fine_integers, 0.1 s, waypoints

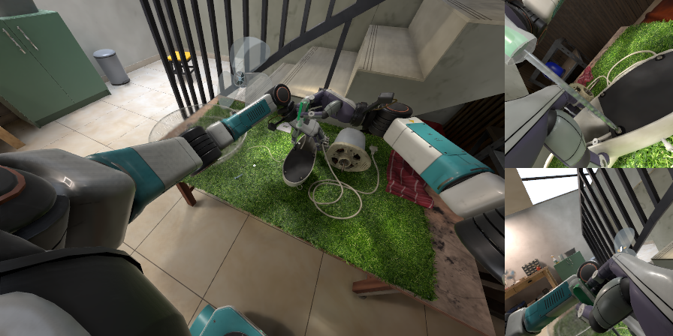R 623 160 275, -65 71 -26, 68 70 23, 15, tips 16 31 121, 21 61 123, 5 60 122, -13 59 119, -27 59 108. L 698 130 93, 20 -16 -97, -13 97 -18, 71, tips 15 -6 122, 21 -96 121, 3 -88 123, -13 -86 120, -28 -88 105. Camera 175 42 544, 53 35 -77, 55 -84 0
62294,16022,27483,-5529,-18130,-7454,1498,1559,3075,12136,2120,6112,12250,527,6034,12232,-1262,5930,11943,-2743,5860,10764,69805,12954,9327,-2208,29348,-2534,7093,1498,-604,12202,2057,-9565,12123,326,-8829,12302,-1269,-8635,11957,-2762,-8802,10461

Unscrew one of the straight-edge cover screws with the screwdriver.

62261,15880,27293,-7788,-17281,-9729,76,1440,5771,10848,2083,4513,11748,525,5801,12136,-1211,5628,11854,-2734,5954,10764,69882,12921,9276,-2300,29269,-2626,5629,1675,-2105,12112,2142,-9077,12223,384,-8135,12291,-1255,-8522,11959,-2757,-8806,10488
